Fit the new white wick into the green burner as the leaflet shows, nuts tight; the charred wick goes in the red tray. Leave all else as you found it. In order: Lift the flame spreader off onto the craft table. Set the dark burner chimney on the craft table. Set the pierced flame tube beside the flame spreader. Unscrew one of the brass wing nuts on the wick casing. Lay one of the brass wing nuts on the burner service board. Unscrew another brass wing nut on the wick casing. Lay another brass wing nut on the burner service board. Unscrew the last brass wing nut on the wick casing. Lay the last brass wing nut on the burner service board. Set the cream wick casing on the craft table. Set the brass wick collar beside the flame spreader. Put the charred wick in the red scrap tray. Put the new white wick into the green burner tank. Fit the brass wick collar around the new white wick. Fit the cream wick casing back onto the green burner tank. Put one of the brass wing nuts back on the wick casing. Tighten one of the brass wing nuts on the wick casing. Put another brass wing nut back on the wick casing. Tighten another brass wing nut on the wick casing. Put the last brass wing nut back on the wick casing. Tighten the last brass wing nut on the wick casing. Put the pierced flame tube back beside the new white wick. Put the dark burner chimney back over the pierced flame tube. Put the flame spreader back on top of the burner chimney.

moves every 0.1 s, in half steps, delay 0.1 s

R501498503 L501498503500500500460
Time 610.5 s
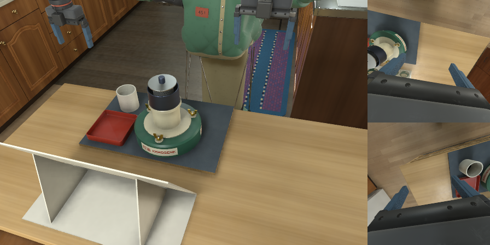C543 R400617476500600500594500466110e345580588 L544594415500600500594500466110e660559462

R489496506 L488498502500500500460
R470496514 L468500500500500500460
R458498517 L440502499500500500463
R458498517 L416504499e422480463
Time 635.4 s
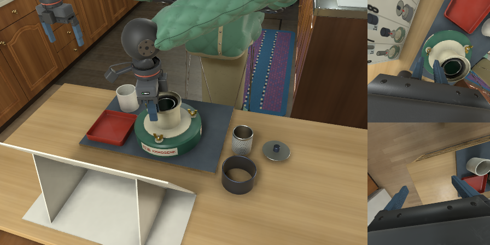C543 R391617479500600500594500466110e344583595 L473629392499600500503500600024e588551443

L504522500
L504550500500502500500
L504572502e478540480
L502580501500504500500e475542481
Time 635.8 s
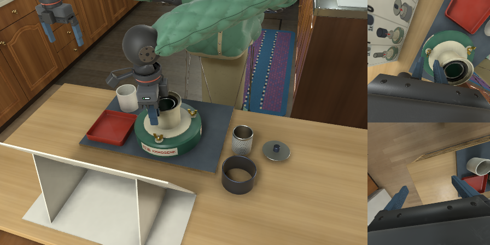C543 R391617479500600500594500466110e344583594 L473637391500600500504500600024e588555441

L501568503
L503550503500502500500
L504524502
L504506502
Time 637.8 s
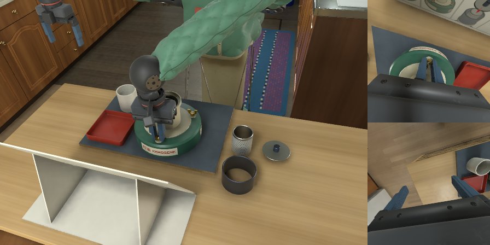C543 R391617479500600500594500466110e344583594 L473651391499600500401499513012e579547447

L501496503500392500500
L501496503500390500500e442476524
L501496503500396500500
L501496503500434500500
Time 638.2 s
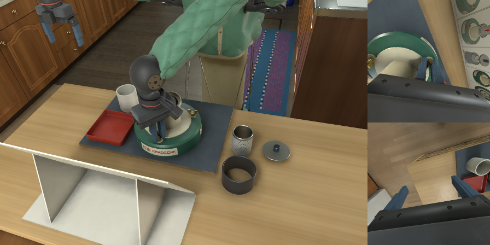C543 R391617479500600500594500466110e344583594 L474651392500600500423499436012e570538454

L502496501500470500517e483516493
hold
hold
hold
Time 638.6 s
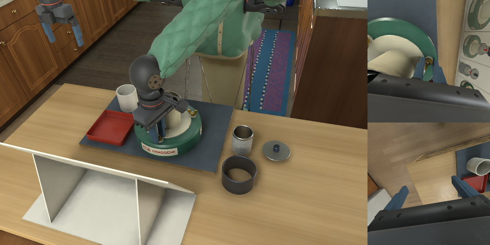C543 R391617479500600500594500466110e344583594 L473651391500600499440500420029e567535456

hold
hold
hold
L490488504e492528482
L477482508e496536474
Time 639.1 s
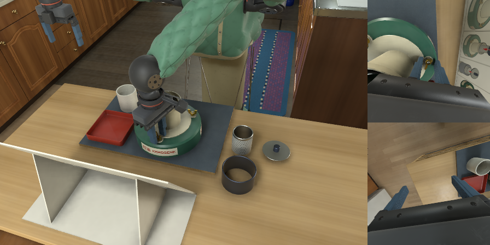C543 R391617479500600500594500466110e344583594 L473651392500600499439500420029e567535456

L476486505e489538474
L478492500e484538476
L481496488e486548470
L483496478e489558465
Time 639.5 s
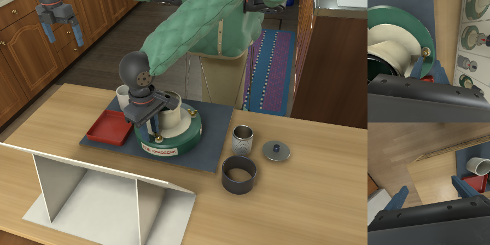C543 R391617479500600500594500466110e344583594 L467649391500600500439500421030e568542451

L491496475e492554466
L504498476e499546471
L524498473e514546471
L539496473e530548469
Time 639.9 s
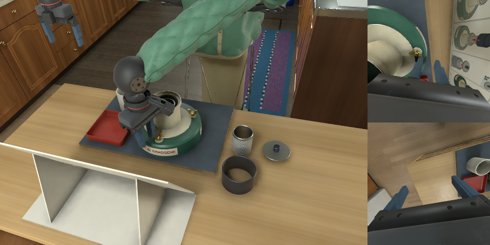C543 R391617479500600500594500466110e344583594 L467649386500600500439500421030e571549446

L541496480e530540474
L532498496e521532481
L524496514500500500500e522528483
L522496526e525530482
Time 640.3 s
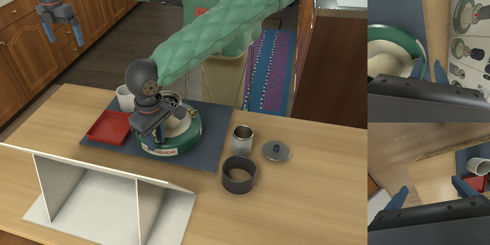C543 R391617479500600500594500466110e344583594 L474649384500600500439500420029e581553443

L514496530e518530484
L504498528e501528487
L482498527e477518493
L465496533
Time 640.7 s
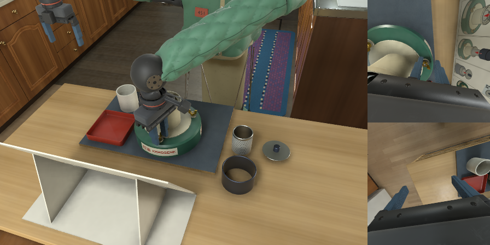C543 R391617479500600500594500466110e344583594 L474649389500600499440499420029e585555441

L461496525
L474498506
L481498488
L484496476
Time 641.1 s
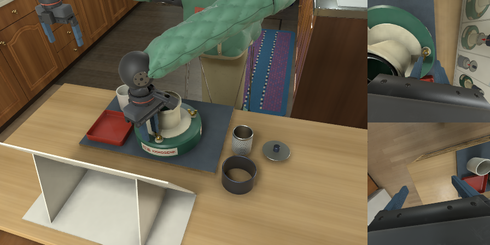C543 R391617479500600500594500466110e344583594 L467649391500600500439500420030e579556441

L492496473
L504498476
L523496475
L539496473
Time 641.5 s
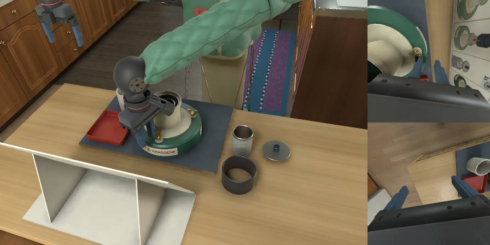C543 R391617479500600500594500466110e344583594 L467649386500600500440500420030e578558440

L541496480
L532496496
L524496514
L522496526
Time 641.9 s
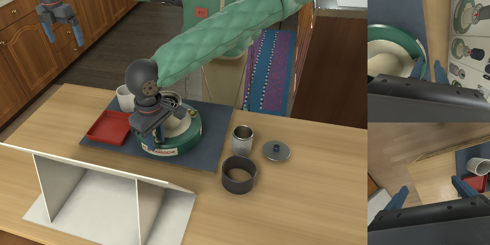C543 R391617479500600500594500466110e344583594 L473648383500600500439500420029e582558440

L514496528
L502496527
L481496529
L466498534
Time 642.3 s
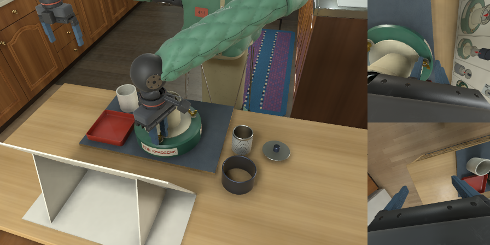C543 R391617479500600500594500466110e344583594 L474648390500600499440499420029e585556441

L465498522
L474496506
L480496490
L483496478
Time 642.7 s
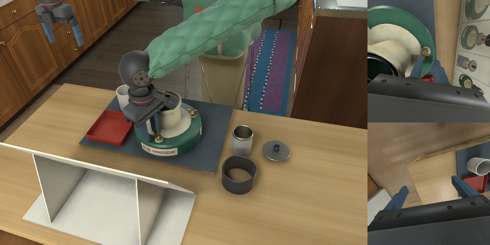C543 R391617479500600500594500466110e344583594 L467648391500600500439500420030e579556441

L492496473
L504498476
L523498475
L539496473
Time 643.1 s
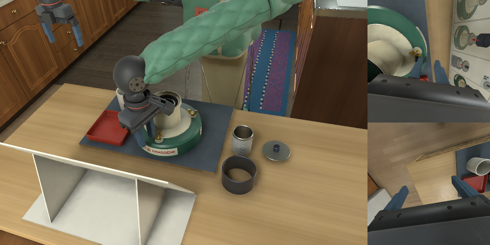C543 R391617479500600500594500466110e344583594 L467648386500600500439500420030e578559440

L541496480
L533496494
L527496513e504500500
L523496527
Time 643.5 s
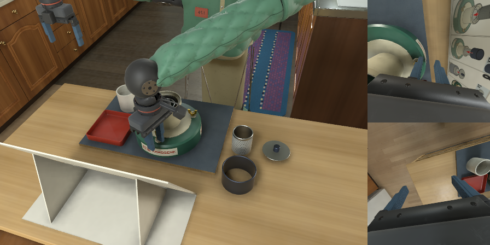C543 R391617479500600500594500466110e344583594 L474648384500600500440500420029e584558440

L514496530
L503496525
L489498521
L480500522
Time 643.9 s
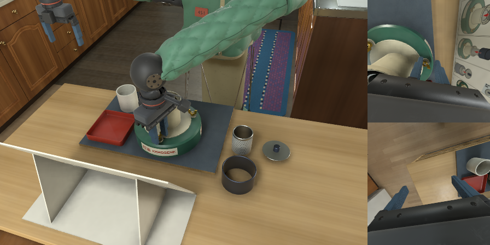C543 R391617479500600500594500466110e344583594 L474648390500600500439500420029e585556441

L491506516
L507510509
L512508503
hold
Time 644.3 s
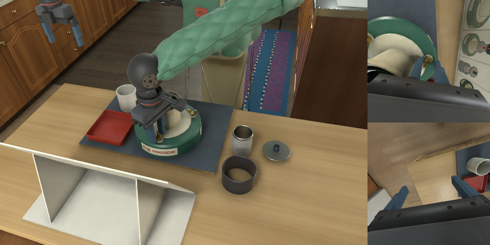C543 R391617479500600500594500466110e344583594 L473650392500600500439500420029e584556441

hold
hold
hold
hold
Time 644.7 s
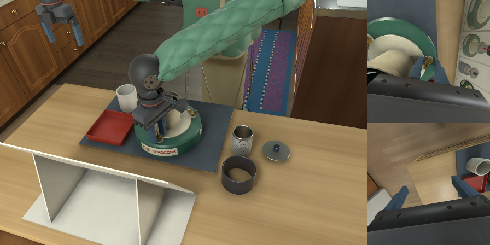C543 R391617479500600500594500466110e344583594 L473650392500600500439500420029e585556441

L504496502500500500471
hold
hold
hold
hold
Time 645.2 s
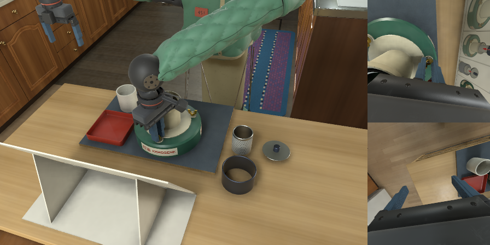C543 R391617479500600500594500466110e344583594 L473650392500600500439500420012e585556441

hold
L502496501
L502492501
L502490501
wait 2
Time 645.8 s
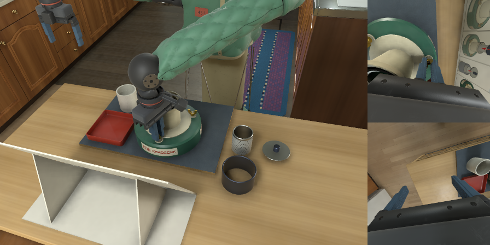C543 R391617479500600500594500466110e344583594 L473649392500600500439500420012e585556441

hold
L504478502
L506464500
L517468496500508500500
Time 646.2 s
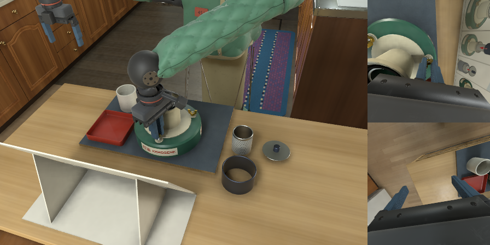C543 R391617479500600500594500466110e344583594 L473647391500600500439500420012e585555442

L531484493500516500500
L547498485500522500500
L560506482500528500500
L567510480500532500500
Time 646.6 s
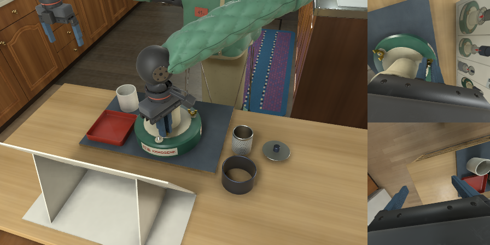C543 R391617479500600500594500466110e344583594 L483645388500600500427500431012e594556441

L568510478500534500500e541526491
L568512478500534500500e541526491
L564518481500532500500e537532489
L560540482500530500500e534542486
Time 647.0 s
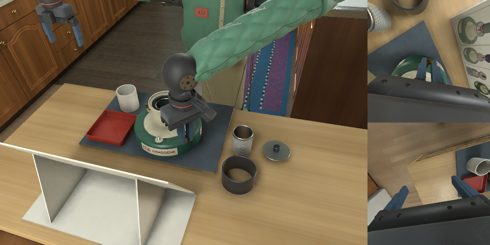C543 R391617479500600500594500466110e344583595 L495648384500600500414500450012e603558441

L547560485500524500500e518546484
L532566492500514500500
L514560497500506500500
L506544500
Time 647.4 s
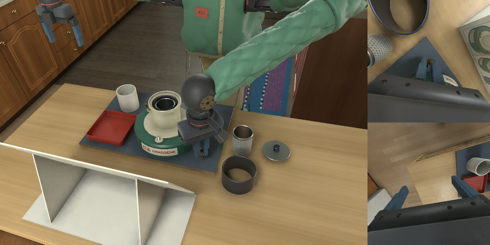C543 R391617479500600500594500466110e344583595 L504662381500600500407500463012e611567438

L504526502
L501508503
hold
hold
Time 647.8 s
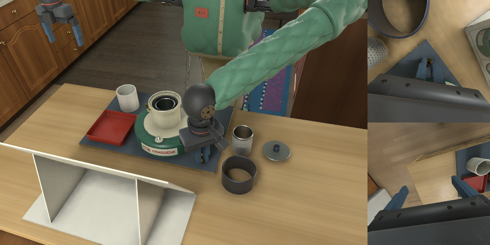C543 R391617479500600500594500466110e344583595 L504666381500600500407500464012e611569437

L504500502
L504500502500500500518
hold
hold
hold
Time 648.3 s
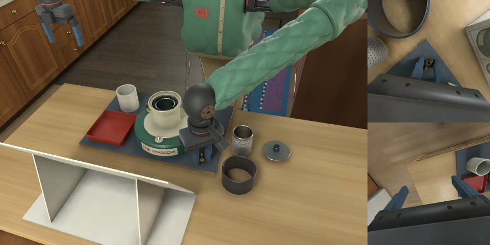C543 R391617479500600500594500466110e344583594 L504666381500600500407500464030e611569437

L501492503
L501472503
L502450501500504500494
L502432505500518500500
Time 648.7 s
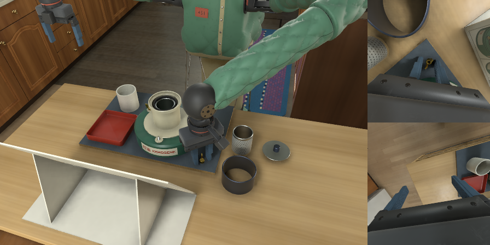C543 R391617479500600500594500466110e344583595 L504664381500600500407500464030e611568438

L502428512500536500500
L501442518500564500500e502498501
L501462524500586500500e502510496
L497470527500598500500e503518493
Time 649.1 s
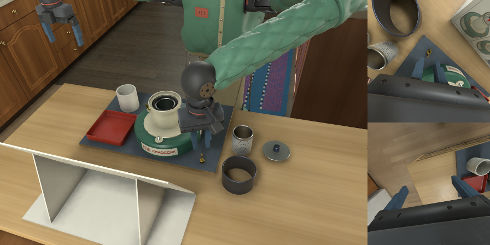C543 R391617479500600500594500466110e344583595 L504650384500600500400500501024e615564440

L497474527500602500500e503520493
L499472528500602500500e503520493
L498472530500602500500e501522492
L498470530500604500500e499520491
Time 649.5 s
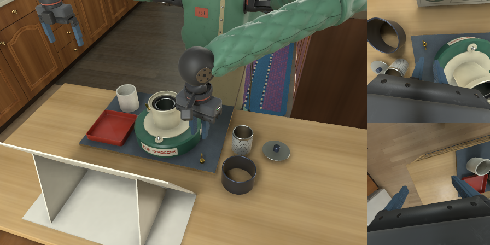C543 R391617479500600500594500466110e344583595 L503645389500600499422500563024e618566440

L499472528500604500500e498522490
L497472527500602500500e497518492
L497472527500602500500e496516494
L499472528500602500500e499518493
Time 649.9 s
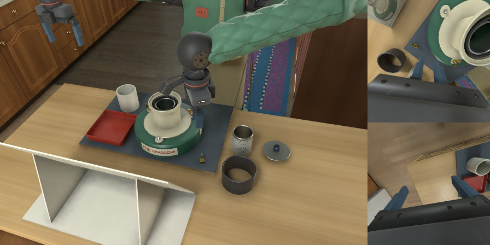C543 R391617479500600500594500466110e344583595 L502638396500600499499501600024e621569440

L499472528501604498500e495518491
L499472528501604498500e492514492
L498472530500604500500e492516492
L497470529502604501500e497520492
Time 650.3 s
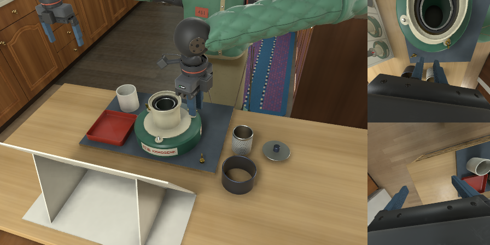C543 R391617479500600500594500466110e344583594 L501633402500600499570500571024e623571439

L499470528500602500500e492516492
L499472528500604500500e492514492
L499474528500600500500e490516492
L497472527500602500500e489516491
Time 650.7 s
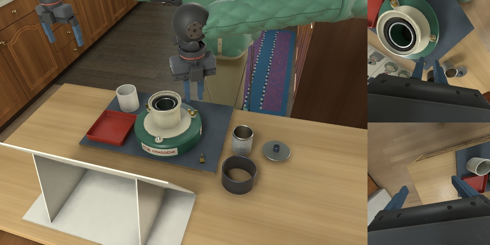C543 R391617479500600500594500466110e344583594 L500627407500600500600500501024e624573439

L499472528501602498500e489518491
L498472530501604498500e486514492
L499478528500600500500e486514492
L499498523500584500500e489524489
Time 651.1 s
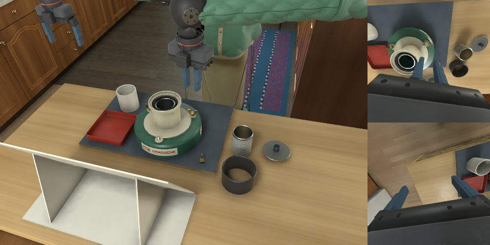C543 R391617479500600500594500466110e344583594 L499621413500600500571500429024e623575438

L499522517500564500500e490530487
L501538509500538500500e489528489
L502540505500516500500
L503524503
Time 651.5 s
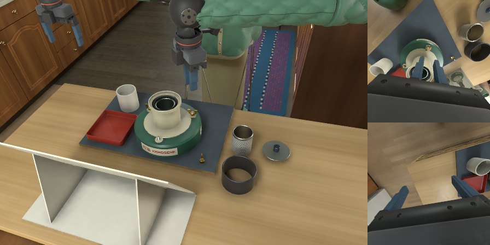C543 R391617479500600500594500466110e344583594 L499626416500600500538500407024e623579437

hold
hold
L501522503500502500500
L502552501500504500500
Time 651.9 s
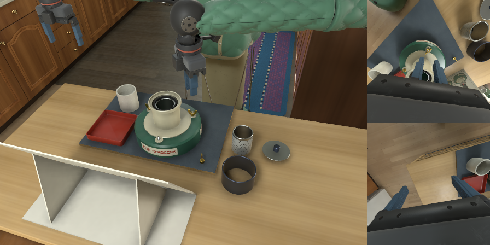C543 R391617479500600500594500466110e344583595 L499629417500600500536500407024e624582436

L504574502500506500500
L504580502500508500500e492542488
L502570501500508500500e491534490
L502548501499506502500e492526492
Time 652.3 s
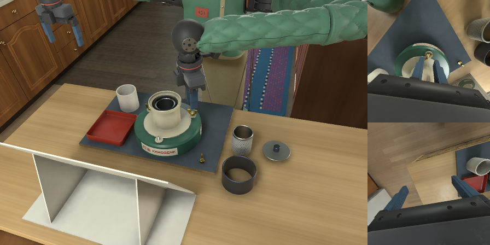C543 R391617479500600500594500466110e344583594 L499646416500600500531500405024e624589434

L503526503499504502500e492518494
Le493514495
hold
hold
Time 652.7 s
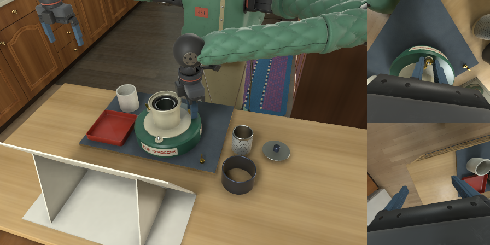C543 R391617479500600500594500466110e344583595 L499651417500600499528500404024e624591434

L502498501500500500476
hold
hold
hold
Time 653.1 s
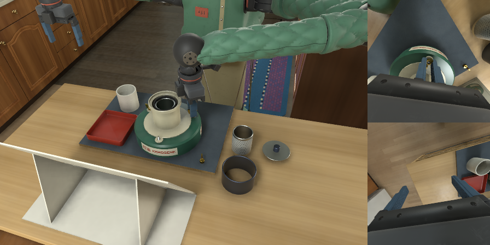C543 R391617479500600500594500466110e344583594 L499651417500600500528500404012e624591434

L503498499500492500500
L503498499500454500500
L503498499500412500500e487490499
L502498501500394500500
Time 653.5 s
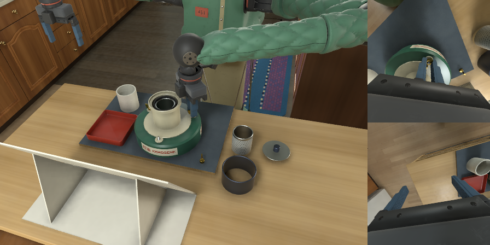C543 R391617479500600500594500466110e344583594 L499651417500600500558500419012e624590434

L502498501500388500500
L502498501499390502500e489488500
L502498501499404502517
L502498501499440502500
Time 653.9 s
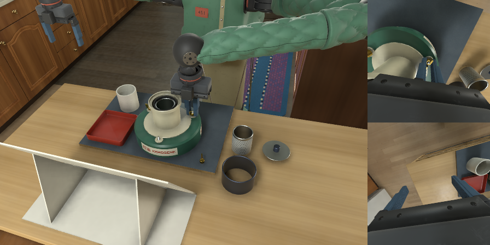C543 R391617479500600500594500466110e344583594 L499651417500600500599500485012e624586435

L502498501500478500500
hold
hold
L504496502499502502500
